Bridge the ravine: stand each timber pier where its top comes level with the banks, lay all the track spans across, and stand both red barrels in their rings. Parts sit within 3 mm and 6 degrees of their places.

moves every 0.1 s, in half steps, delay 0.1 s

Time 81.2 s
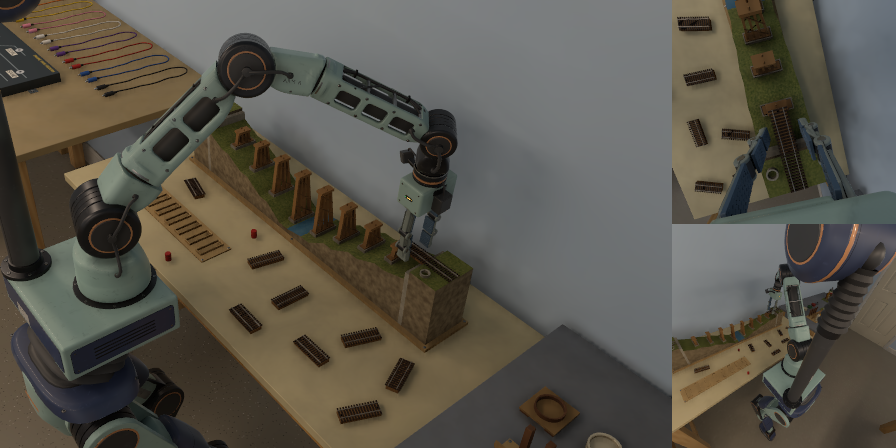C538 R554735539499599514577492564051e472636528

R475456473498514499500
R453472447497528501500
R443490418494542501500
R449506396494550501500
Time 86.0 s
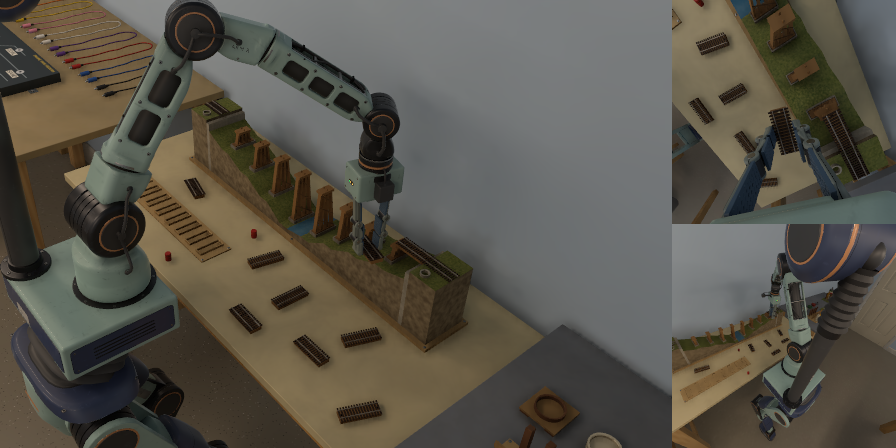C538 R530731540500600499589500546030e452623533

R549482568503472499500
R540506546501482498500
R524524522
R509520508
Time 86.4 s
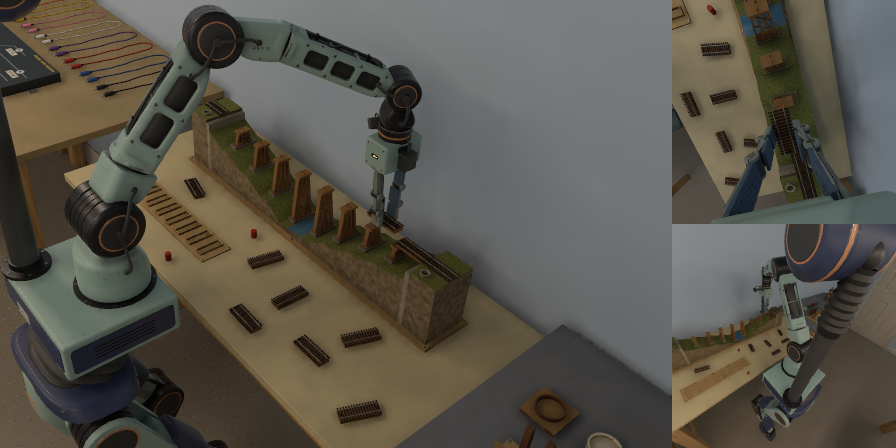C538 R539728554499600499577501564030e458629538

R503508502
hold
hold
R499508502
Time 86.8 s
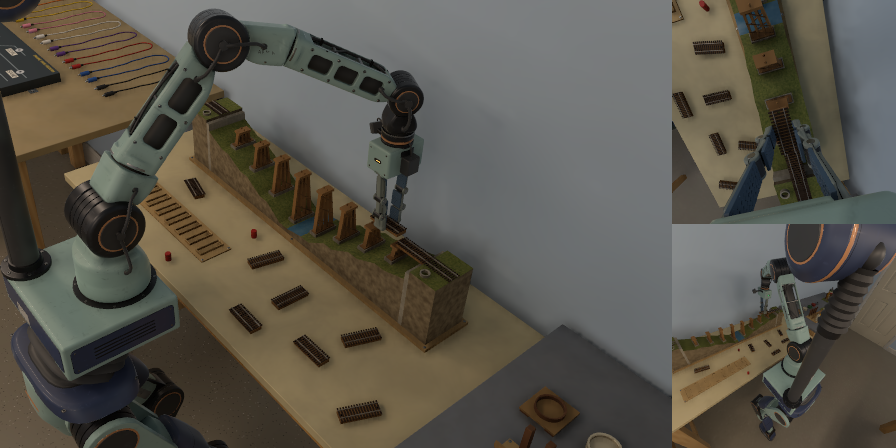C538 R541730555500600500577500564030e460631539

R498514503
R499518502
R500520500
R502518497e505508508
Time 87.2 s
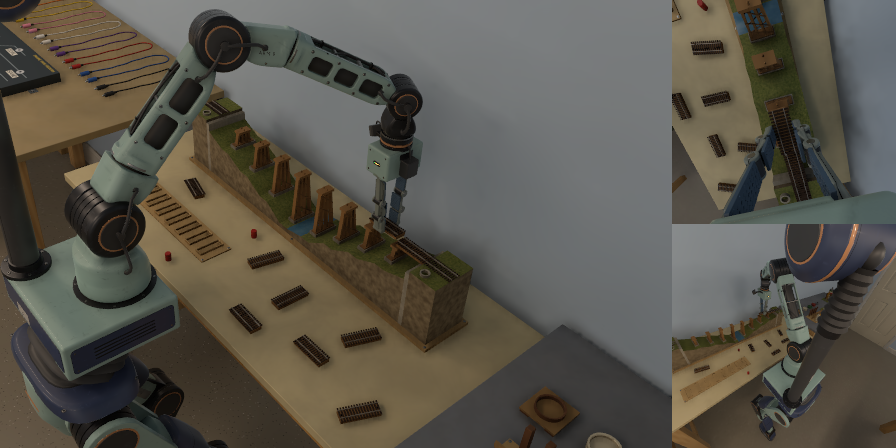C538 R540733556500600500577500564030e460631539

R502514497e505506508
R501508498e502504504
hold
hold
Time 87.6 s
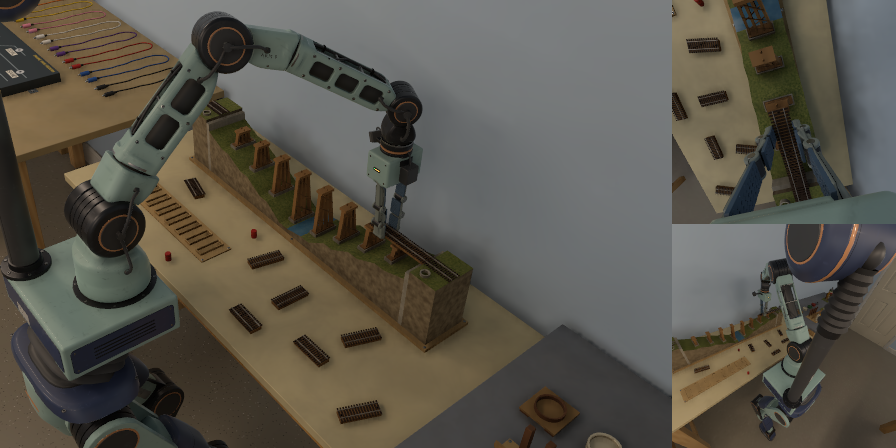C538 R541736555500600500577500564030e461632540

hold
R500502500500500500522
hold
hold
